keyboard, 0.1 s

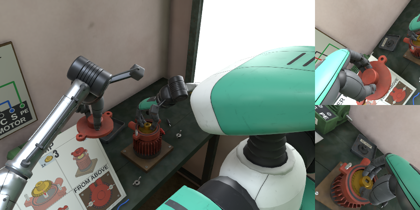R -23 659 729, 0 100 0, -83 0 56, 23, tips 15 29 124, 24 67 125, 6 66 125, -10 42 56, -22 42 51. L -153 456 522, -1 100 0, 44 1 -90, 31, tips 14 -25 124, 24 -71 126, 5 -70 125, -10 -43 56, -22 -42 51. Base. Camera 1584, 1 61 79, 100 -2 0

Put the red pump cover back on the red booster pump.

R> z18 thumb 0 -2 0 index 0 1 0 ring 0 1 3 little -1 2 1 L> x15
